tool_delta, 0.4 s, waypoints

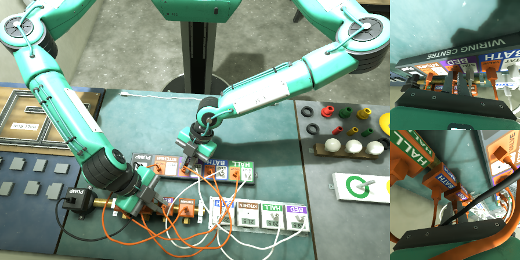R -98 653 85, 50 81 -29, 48 1 87, 12. L -32 692 208, -34 80 -49, 83 1 -56, 12. Base. Camera 747, 0 90 44, 100 0 0

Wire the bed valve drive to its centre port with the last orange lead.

R510501516499501500488 L510500514500502500488 B500500500
